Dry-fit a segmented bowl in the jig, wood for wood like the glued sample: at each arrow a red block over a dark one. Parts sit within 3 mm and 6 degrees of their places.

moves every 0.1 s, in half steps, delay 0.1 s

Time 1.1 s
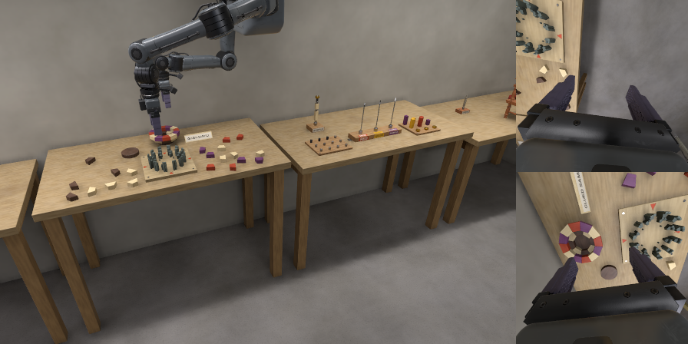C531 R381668700500600500537500407094e457623747 L403645570500600500537500407094e470547562

hold
B500500502
B499499507
B499498514
B498498522
B497497529
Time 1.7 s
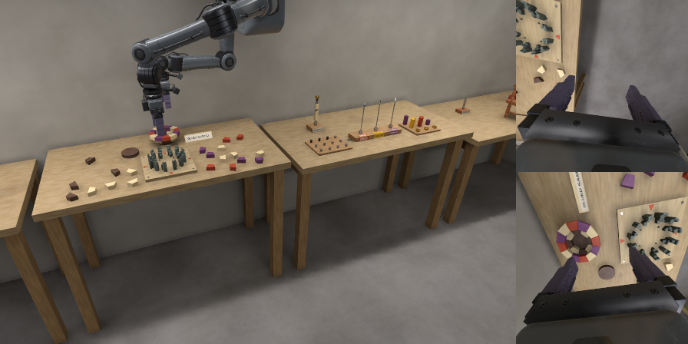C531 R381668697500600500539500408094e456623747 L407645568500600500539500408094e473547562

B497496536
B497495542
B496494548
B495494554
B495493560
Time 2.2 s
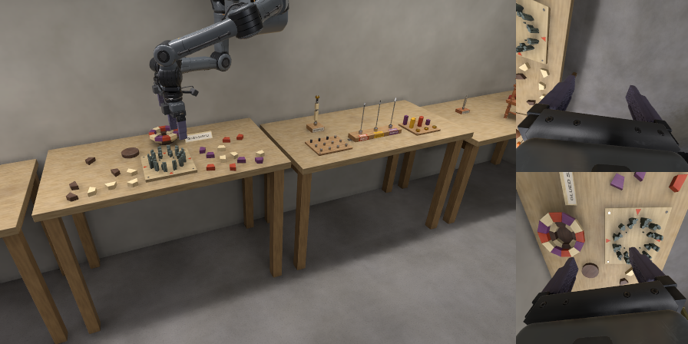C531 R384668680500600500555500417094e449623742 L433645557500600500555500417094e500547564

B495492564
B495492568
B494492571
B494492575
B494491578
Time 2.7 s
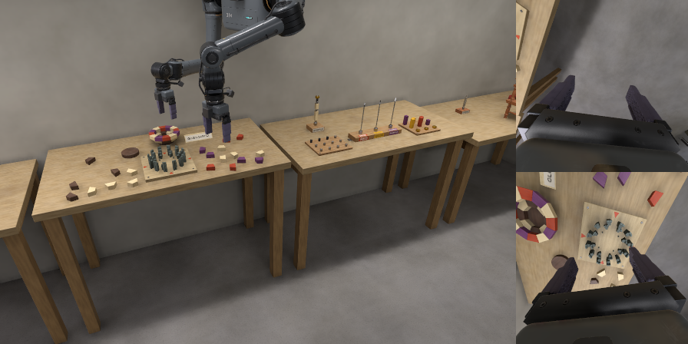C531 R394668655500600500576500435094e439623733 L474645551500600500576500435094e537547575

B494490580
B493490580
B493491581
B493491582
B494490581
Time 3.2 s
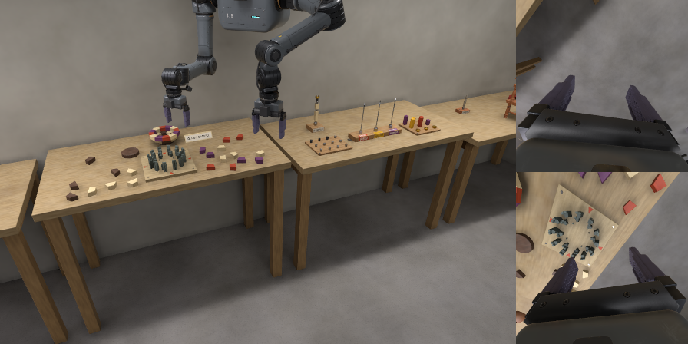C531 R411668634500600500591500459094e433623723 L517645556500600500591500458094e567547594

B494490579
B494491577
B494492575
B494492572
B494492569
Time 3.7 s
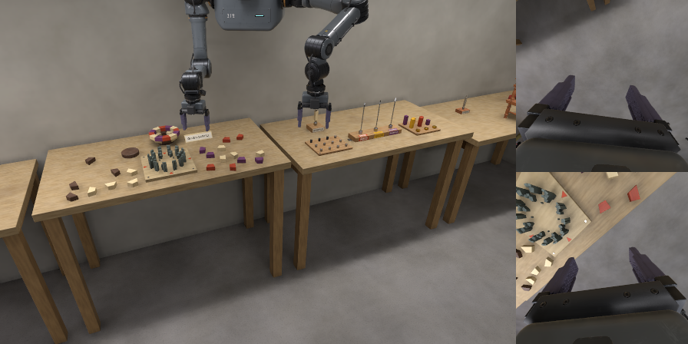C531 R435668617500600500599500488094e430623708 L559645575500600500599500488094e596547626

B495492564
B495493559
B496494554
B496495548
B496495542
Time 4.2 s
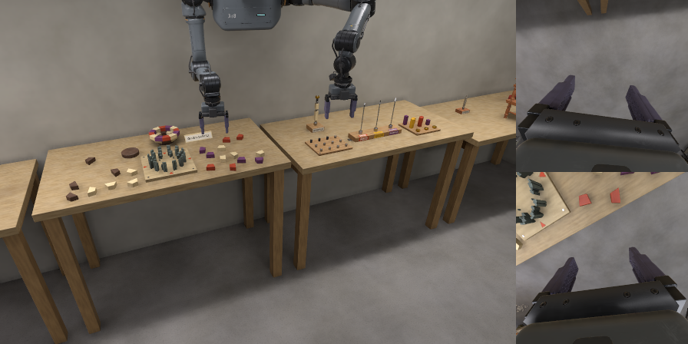C531 R456668610500600500599500511094e430623697 L587645597500600500599500511094e611547657

B497496536
B498497529
B498497522
B498498515
B499499508
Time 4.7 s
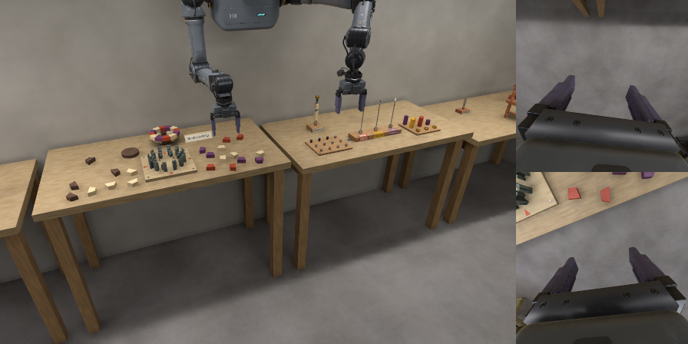C531 R467668608500600500597500523094e431623691 L599645611500600500597500522094e616547675

hold
hold
hold
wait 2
R500500498
R498498492496496502500
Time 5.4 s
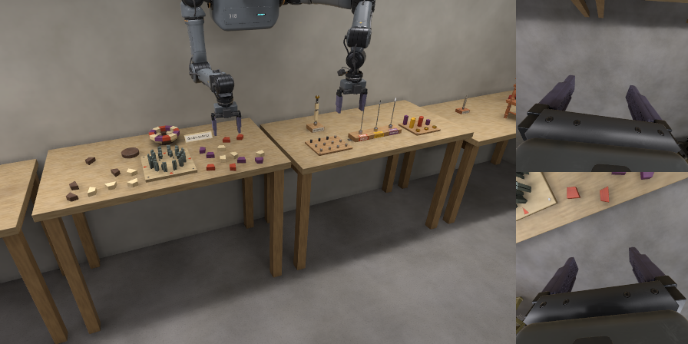C531 R467668608500600500597500523094e431623690 L599645612500600500597500523094e616547677

R497498484492492504500
R493496478488488503500
R491494470484484505500
R492494464482482507500
R492492458480478509500
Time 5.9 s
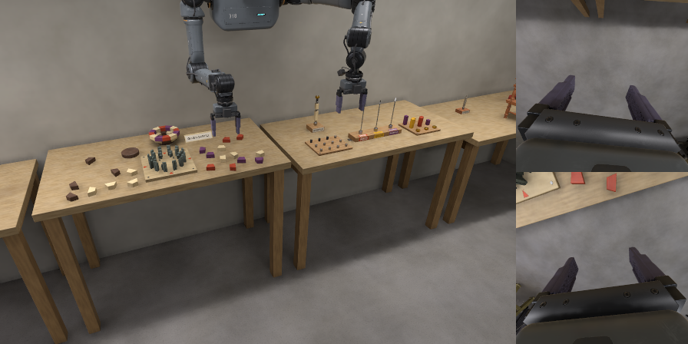C531 R466667602496599489594507533094e425623687 L599645612500600500597500523094e616547677

R490490456476472509500
R490490454473468511500
R490488452473464513500
R490488452473460515500
R490490456473458517500e433476469
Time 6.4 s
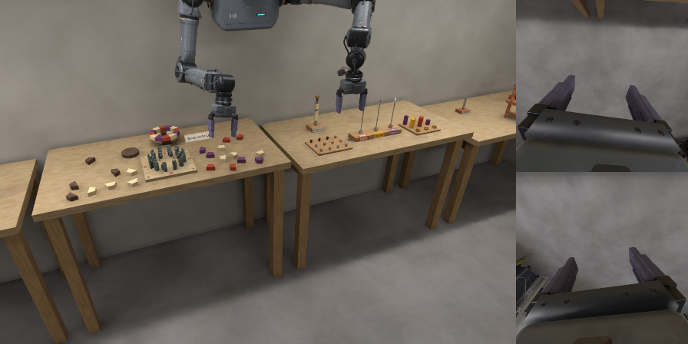C531 R463664589493593464578528556094e410619679 L599645612500600500597500523094e616547677

R488494459473454519500e429472471
R486498465473450519500
R481500473477448521500
R477506483481448523500
R470512491483446523500e421444473
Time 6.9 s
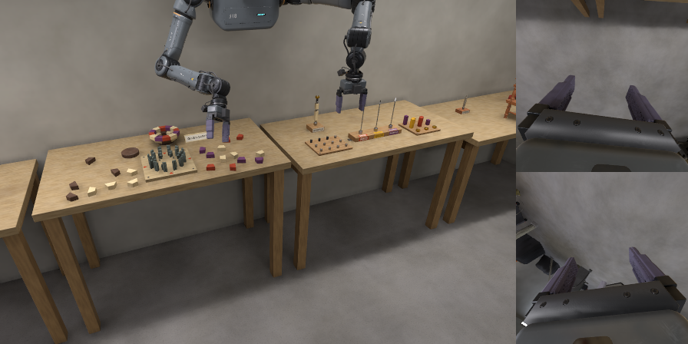C531 R460663580498582442544553573094e394612672 L599645612500600500597500523094e616547677

R460520502487446523500e419436476
R448524510491446524500e421430481
R437530521495446524500e425426487
R423532531499448526500e428422491
R408532542503452524500e432416495
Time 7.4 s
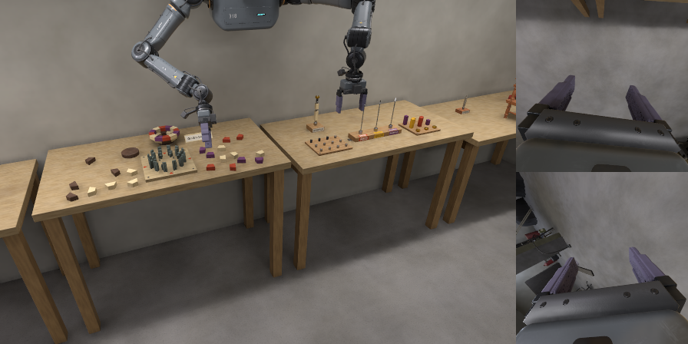C531 R445669582513576436484565574094e368589665 L599645612500600500597500523094e616547677

R396532549507456522500e438412501
R381530559511458523500e444410508
R371524568513464521500e447408514
R360520578517472517500e455408516
R354514588521480515500e461410524
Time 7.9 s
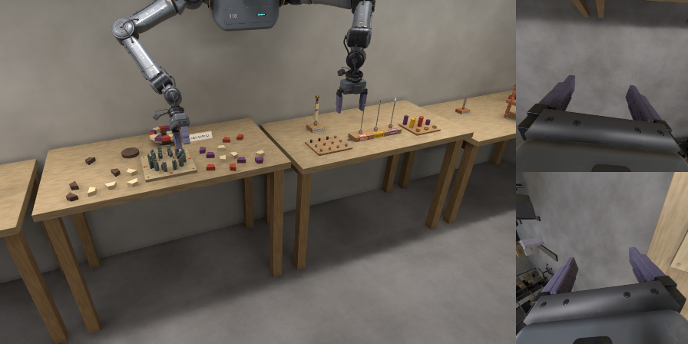C531 R416677596519583448446553566094e355569667 L599645612500600500597500523094e616547677

R348506597523488515500e467412531
R345500607526498511500
R347492611526506509500
R353484618526512509500
R363476618526516507500e488432542 Le500502500
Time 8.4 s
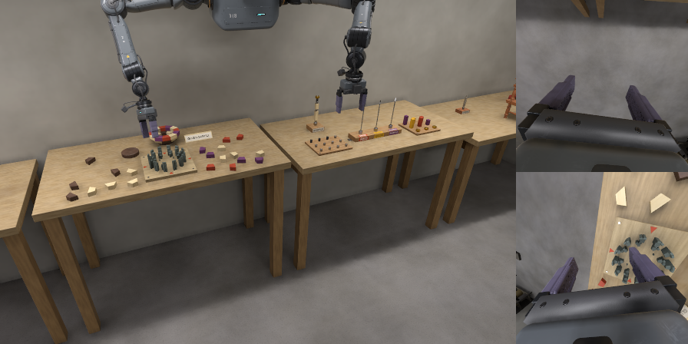C531 R374678624512595470436530570094e346545675 L599645612500600500597500523094e616547677

R375470619524520507500e492438544
R391468615520524505500e496442542
R405466614520524505500e498450542
R421466603516522503500e500456540
R438468591514520503500e503462530
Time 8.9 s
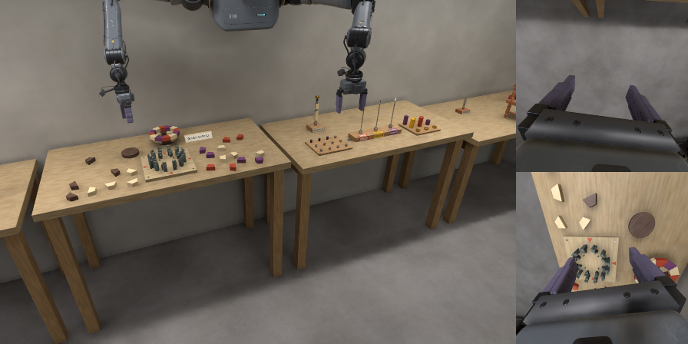C531 R341669657502599489450510586094e345527687 L599645612500600500597500523094e616547677

R450472580512518503500e503470528
R461476564510516500500e503476524
R472482549506512500500e503482518
R483486533504508500500e501490512
R493492518502504500500
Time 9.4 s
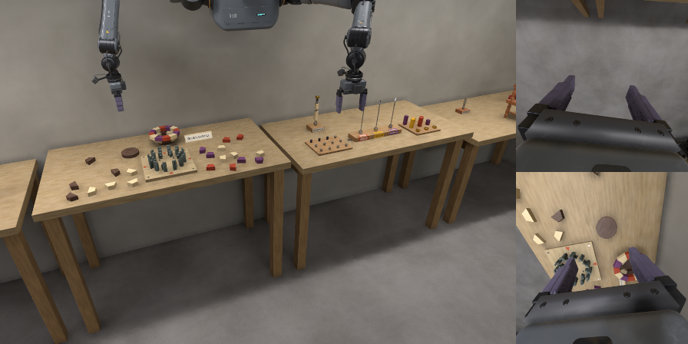C531 R328662677500600499465501594094e345520694 L599645612500600500597500523094e616547677

R498498506
hold
hold
hold
R500506500e500506500 L500506500e500506500
R500514500e500516500 L500514500e500514500
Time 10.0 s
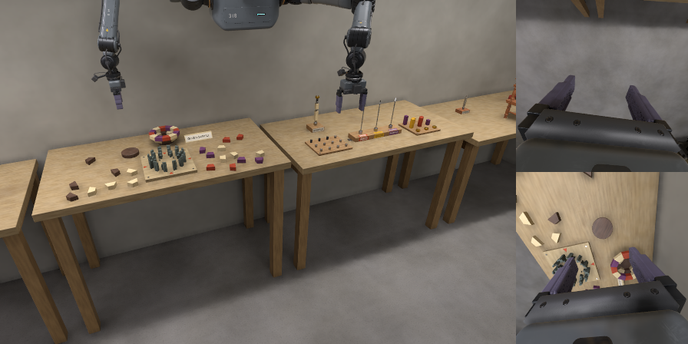C531 R327661680500600500467500594094e345519695 L599646612500600500597500523094e616547677

R500524500e500524500 L500524500e500524500
R500532500e500532500 L500530500e500532500
R500538500e500538498 L500540500e500538500
R500546500e500546496 L500548500e500544500
R500552500e498550496 L500550500e498546500
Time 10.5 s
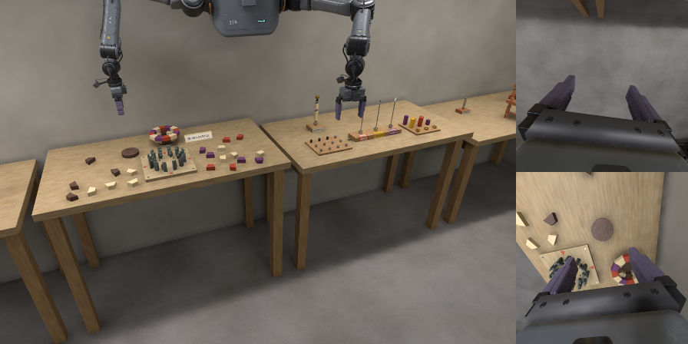C531 R327670680500600500467500594094e345526695 L599654612500600500597500523094e616554677

R500542500e498542498 L500540500e500540500
R500532500e500534500 L500534500e500534500
R498534500e500534500 L500536500e500534500
R500536500e500538500 L500536500e500536500
R500536500e500536502 L500534500e500538500
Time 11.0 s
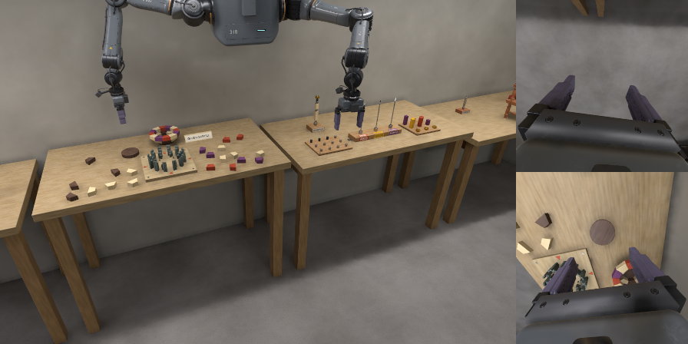C531 R327682680500600500467501594094e345540694 L599667612500600500597500523094e616567677

R500534500e500534500 L500534500e500534500
R500532500e500532500 L500534500e500532500
R500532500e500534500 L500534500e500534500
R500532500e500532502 L500532500e502532500
R500536500e500538500 L500536500e500536500
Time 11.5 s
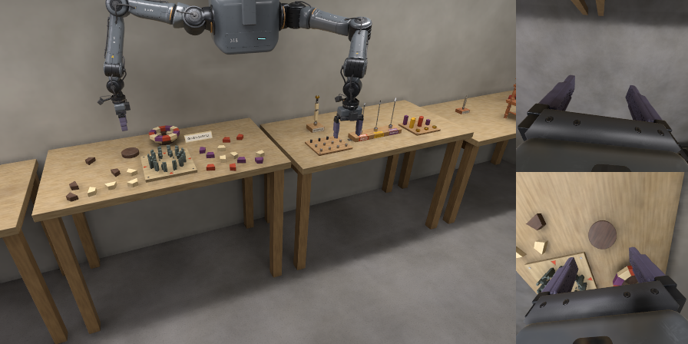C531 R327691680500600500467500594094e345547694 L599675612500600500597500523094e616575677

R500538500e500538500 L500536500e500538500
R500538500e500538500 L500536500e500536500
R500536500e500536500 L500536500e500536500
R500534500e500536500 L500536500e500536500
R500534500e500534500 L500534500e500536500
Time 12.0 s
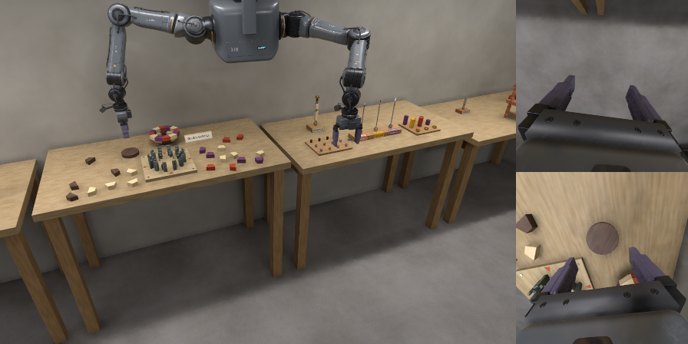C531 R327702680500600500467500594094e345560695 L599687612500600500597500523094e616587677

R500534500e500534500 L500532500e500534500
R500536500e500536500 L500536500e500534500
R500536500e500536500 L500538500e500536500
R500534500e500536500 L500536500e500536500
R500534500e500536500 L500534500e500536500
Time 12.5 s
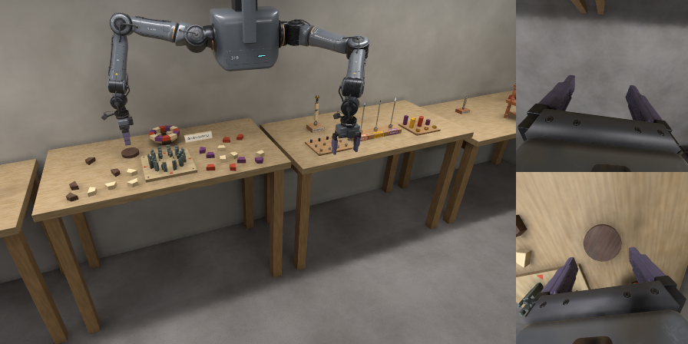C531 R327712680500600500467500594094e345569694 L599696612500600500597500523094e616597677

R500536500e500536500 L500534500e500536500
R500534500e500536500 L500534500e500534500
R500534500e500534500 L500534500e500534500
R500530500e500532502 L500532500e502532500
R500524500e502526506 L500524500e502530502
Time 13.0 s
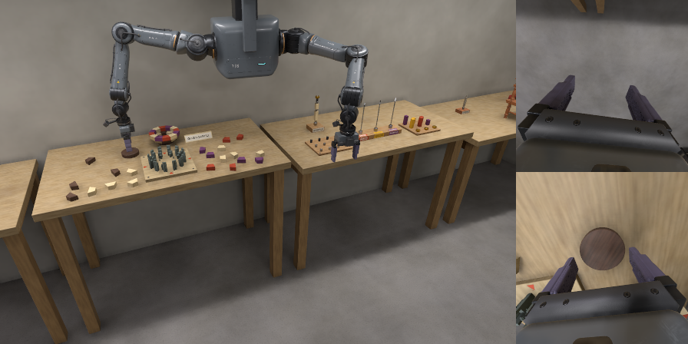C531 R327720680500600500467500594094e345577695 L599705612500600500597500523094e616605677

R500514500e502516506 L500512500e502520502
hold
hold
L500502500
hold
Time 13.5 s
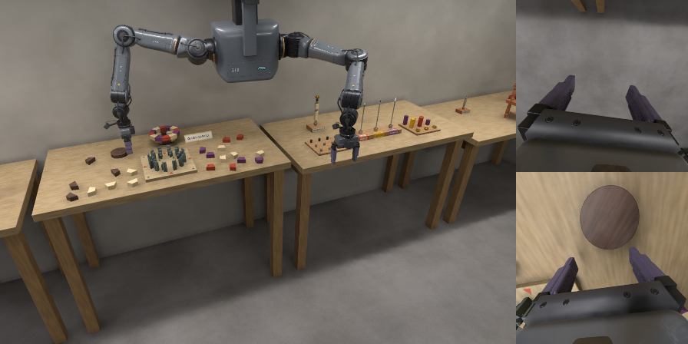C531 R327723680500600500467500594094e345581696 L599707612500600500597500523094e616609677

hold
hold
R498490500
R492480502
R470480503502502500500
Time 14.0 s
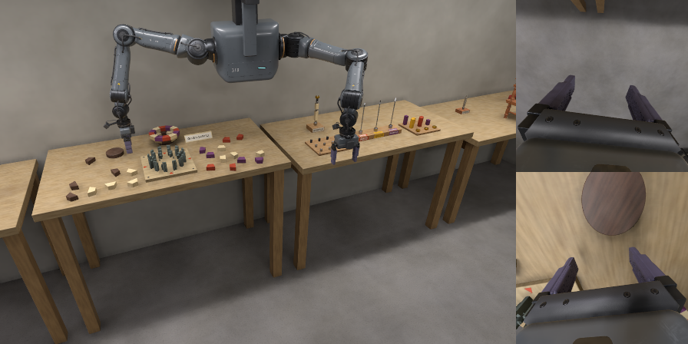C531 R326720680500600500467500594094e346579696 L599707612500600500597500523094e616609677

R448488502502504500500
R440498501500504500500
R446508504500504500500
R464514502500504500500
R480516499500504500500
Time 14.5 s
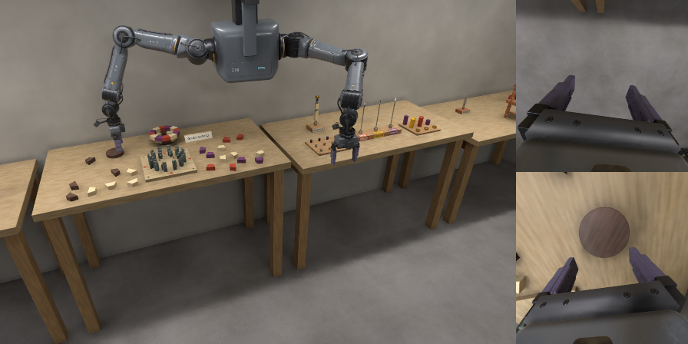C531 R312720680500600500470500595094e345582694 L599707612500600500597500523094e616609677

R492514500
R498508500
R500504500
hold
hold
R490500502
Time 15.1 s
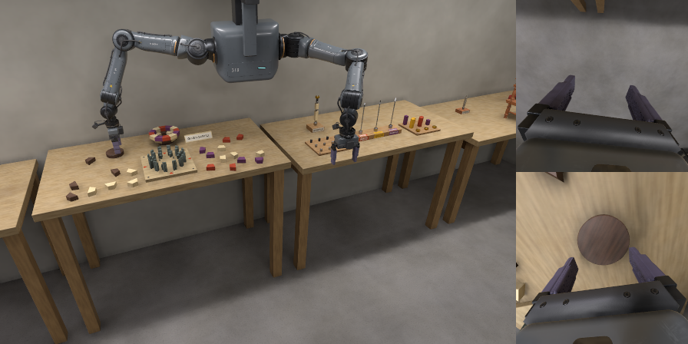C531 R311723680500600500471500596094e345585693 L599707612500600500597500523094e616609677

R478500501
R474500501
R476500499500502502500
R484502499
R492502500
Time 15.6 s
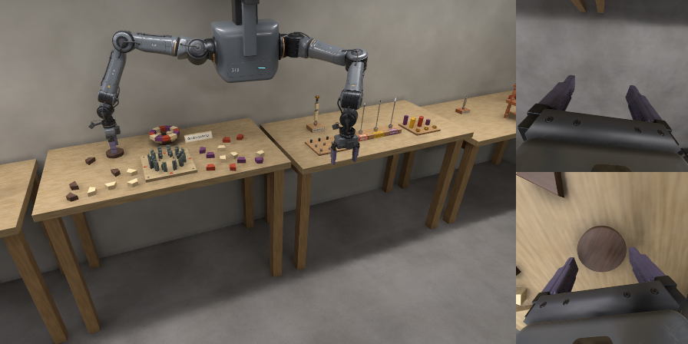C531 R306723680500600500472500596094e344587692 L599707612500600500597500523094e616609677

R496500500
hold
hold
R500504500
R498508500
R498510500
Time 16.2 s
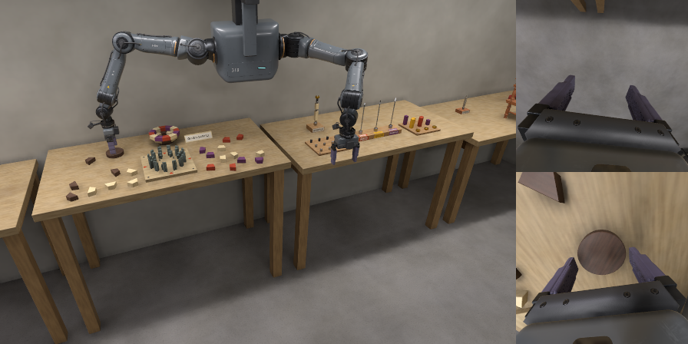C531 R305723680499600500472499596094e344587692 L599707612500600500597500523094e616609677

R498510500
R500512498
R500514498
R500514500
R500510502
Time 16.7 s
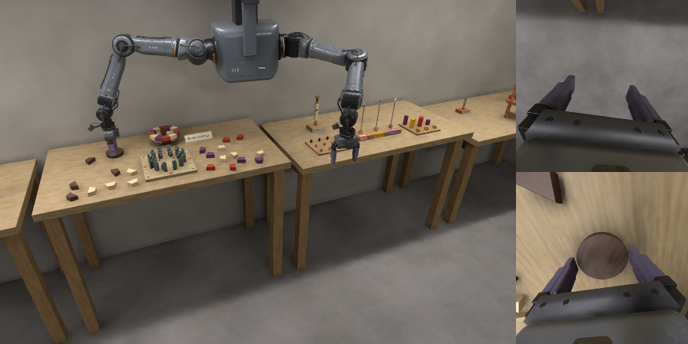C531 R305726680500600500472500596094e344590690 L599707612500600500597500523094e616609677

R500506500
hold
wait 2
R500500500500500500486
hold
hold
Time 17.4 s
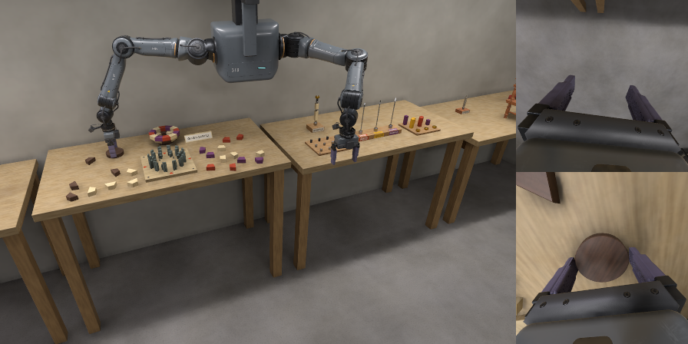C531 R305728680499600500472500596094e344592689 L599707612500600500597500523094e616609677

hold
hold
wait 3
R500486500
R502470500
R506450498
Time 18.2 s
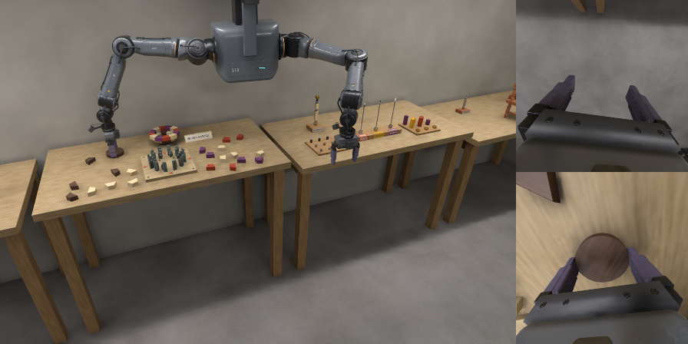C531 R305726680499600500472500596090e344589691 L599707612500600500597500523094e616609677

R514434493
R537428486500498498500e514434535
R559434477500496498500e518434535
R577450469
R588468464
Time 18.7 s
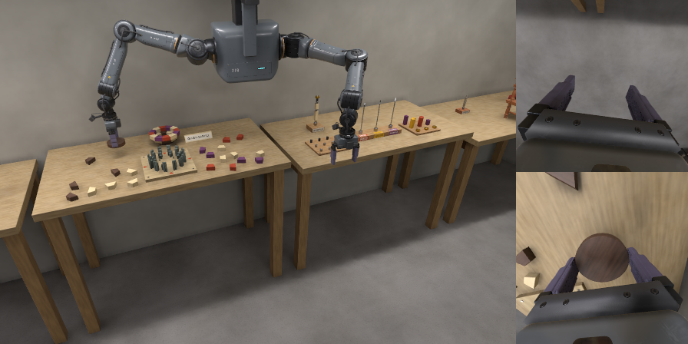C531 R315708676499600500470500596090e348571699 L599708612500600500597500523094e616609677

R594486462500498498500
R594494462500496500500
R594498462
R594500462500498498500
R594500462500498498500
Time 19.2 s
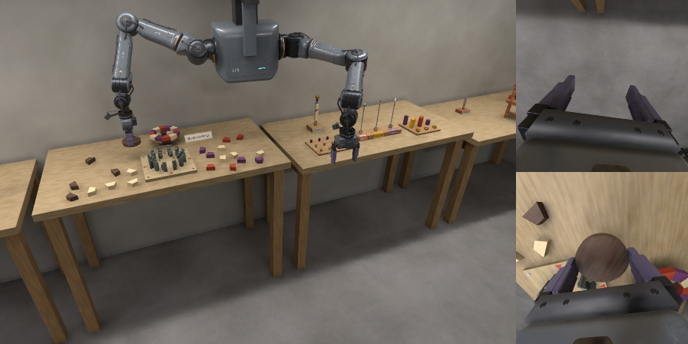C531 R341705666499600500468499595090e350568699 L599707612500600500597500523094e616609677

R594500462500498500500
R594500462500496500500e491528486
R594500462
R592500464500498498500
R588500466
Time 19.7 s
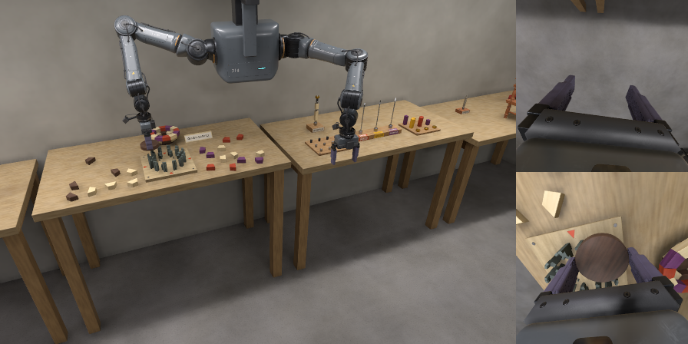C531 R367705655499600500466499594090e347576693 L599708612500600500597500523094e616610677

R575504469500498500500
R561506475500496500500
R541510484
R522514491
R510514496
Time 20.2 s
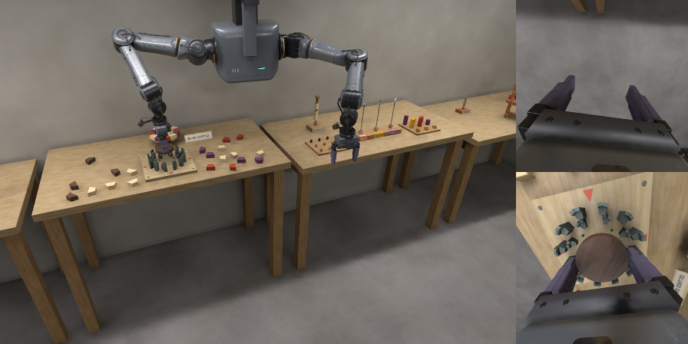C531 R384707649500600500464500593090e346585686 L599707612500600500597500523094e616609677

R504510498
hold
R498500500
hold
hold
R498502500
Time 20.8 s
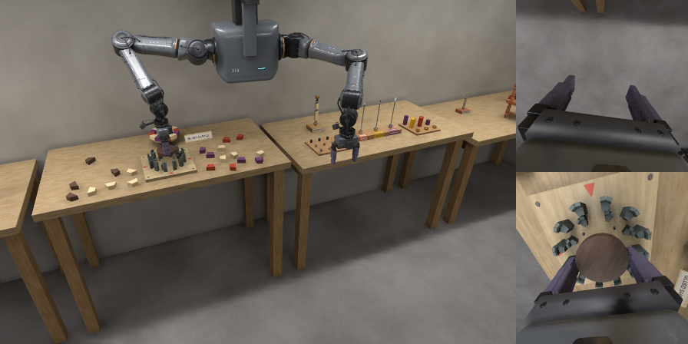C531 R385709648500600500464500593090e345587684 L599708612500600500597500523094e616610677

R494506498500498500500
R496520498
R498536500
R502544500
R500542500
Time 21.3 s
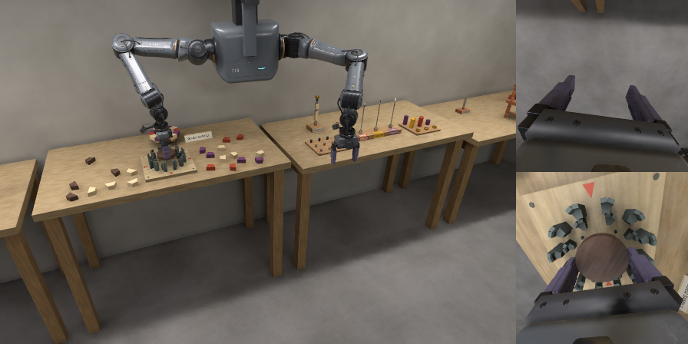C531 R384715648500600501463500593090e345590682 L599708612500600500597500523094e616610677

R500534500
R500526500
R500520500
R500514500
R500506500
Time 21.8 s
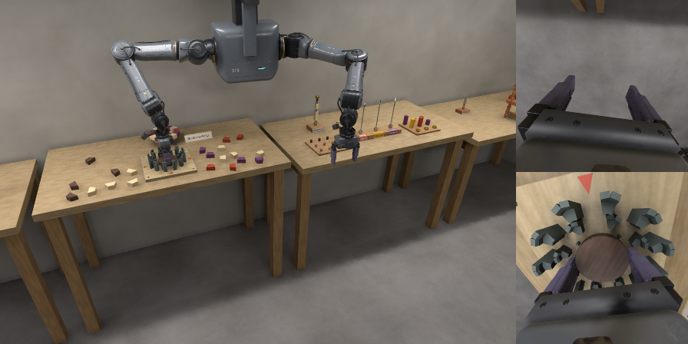C531 R384723648500600501463500593090e345597679 L599707612500600500597500523094e616610677

hold
hold
R500502500500500500510
hold
hold
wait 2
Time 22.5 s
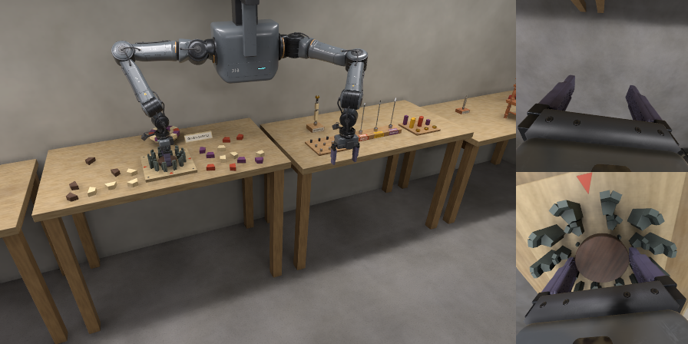C531 R384724648500600501463499593094e345598679 L599708612500600500597500523094e616610677

hold
R500484500
R500466500
R496448500500494500500
R486436501500488500460
R448452504500482500460
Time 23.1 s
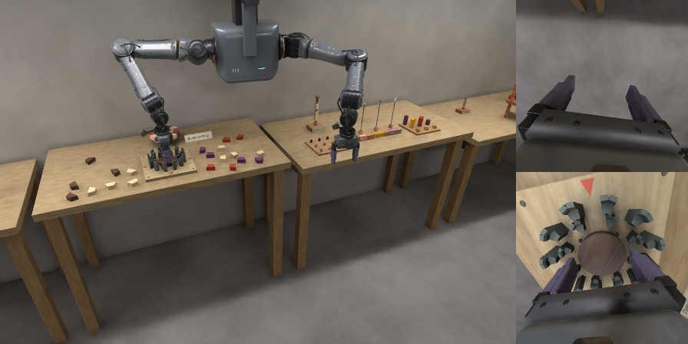C531 R384715648500600500460500592094e345589683 L599707612500600500597500523094e616610677

R412478508500480500460e504446538
R393494511500478500500e505458534
R391498511500478500500
R391500511500478500460
R391500511500478500500
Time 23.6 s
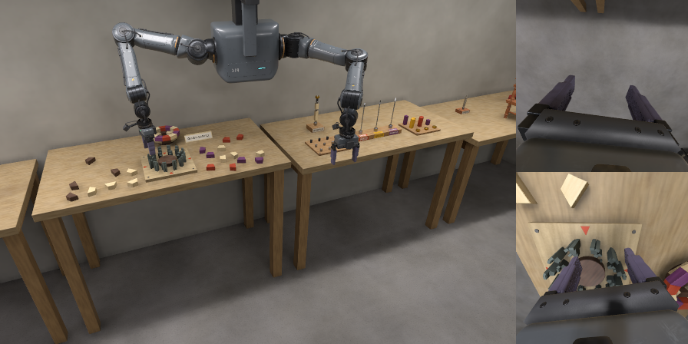C531 R358710650500600500443500582065e347577691 L599707612500600500597500523094e616609677

R391500511500478502500
R391500511500478502500
R391502509500478500500
R391502511500478500500
R393504511498478500500
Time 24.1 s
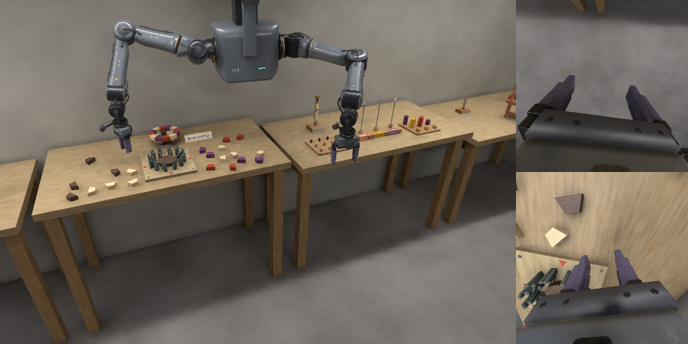C531 R328710653500600501427499568046e347577689 L599708612500600500597500523094e616609677

R393506511500478500500
R391508511500478502500
R393512509500478502500
R397516512500478502500
R403520510500478502500
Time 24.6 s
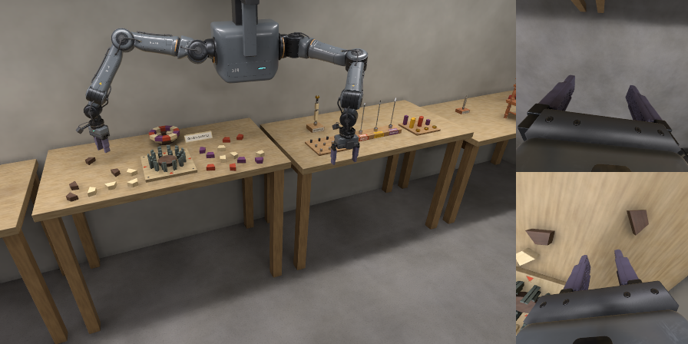C531 R298713656500600501414500550046e345589683 L599708612500600500597500523094e616609677

R418526508500478500500
R436530505500480500500
R462532504500484502500
R482530501498488502500
R494520500498494502500
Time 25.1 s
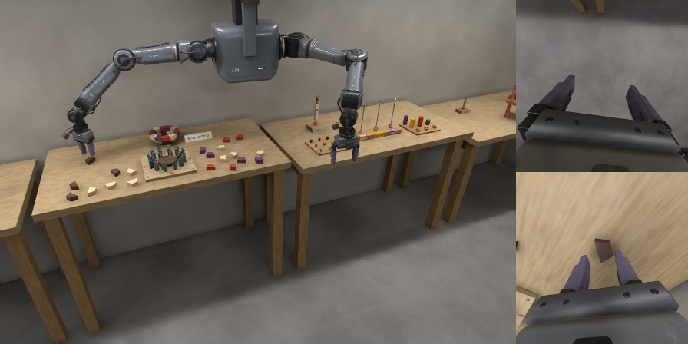C531 R280720658500600501406500533046e346607678 L599707612500600500597500523094e616609677

R498510500500498502500
R498504500
hold
hold
hold
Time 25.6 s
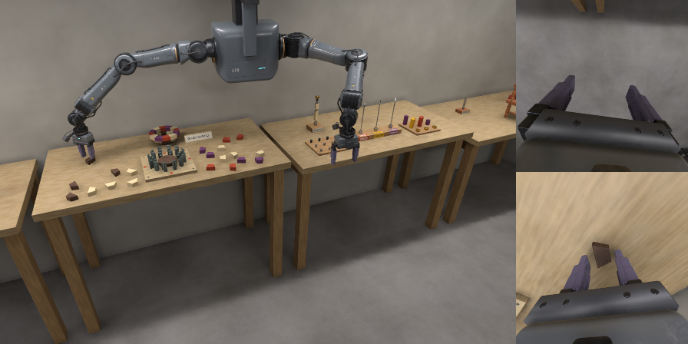C531 R280722658499600500405499531046e346608678 L599708612500600500597500523094e616609677

R498510502
R498520502500502500500
R500522502
R500514500
R500508498
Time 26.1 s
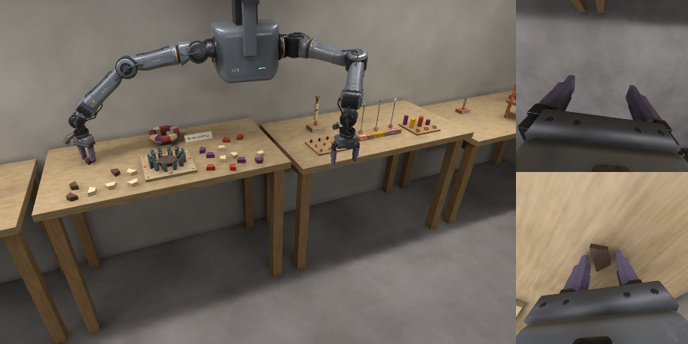C531 R280726659499600500405499532046e347613677 L599707612500600500597500523094e616609677

hold
R500500500
R500500500500500500475
R500500500
hold
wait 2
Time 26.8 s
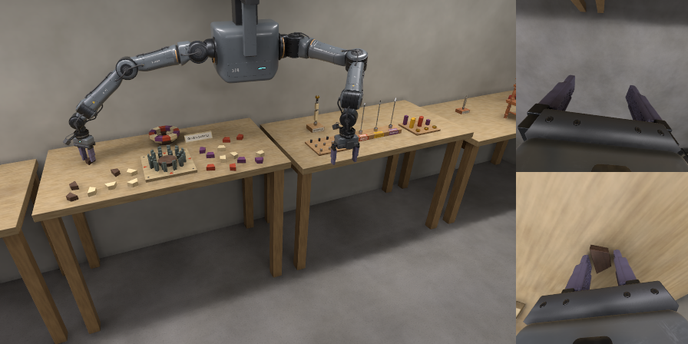C531 R279727659499600500405499532030e347613677 L599707612500600500597500523094e616609677

hold
hold
hold
R500486500
R502468500
R506446498500496500500
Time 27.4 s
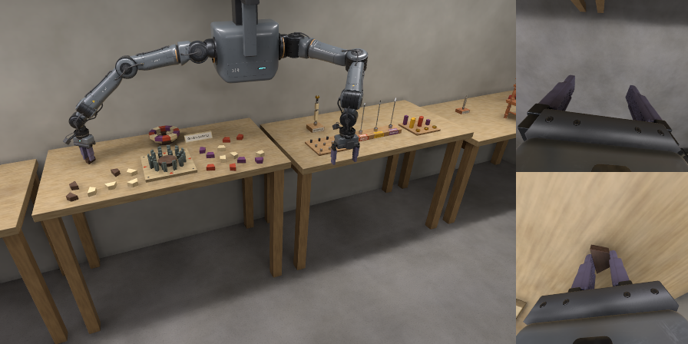C531 R280725659499600500405499532029e346612677 L599707612500600500597500523094e616609677

R520432499500492500500
R546428498500488498500
R574436497500484498500e503396534
R594454496500482498500
R604474495500484498500
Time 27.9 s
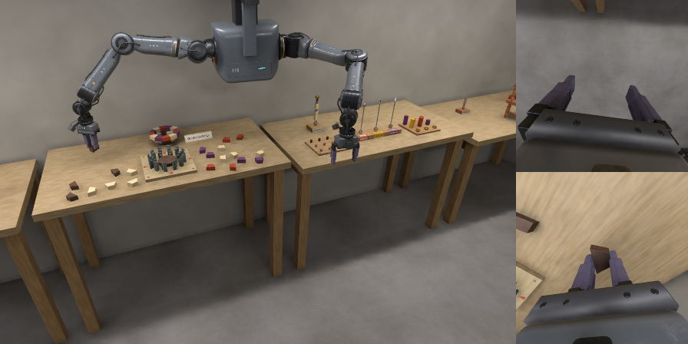C531 R292707658499600500402499522029e346587683 L599708612500600500597500523094e616609677

R606488495502484500500
R608496493500484500500
R608500493500484498500
R606502495500484498500
R606500495500484498500
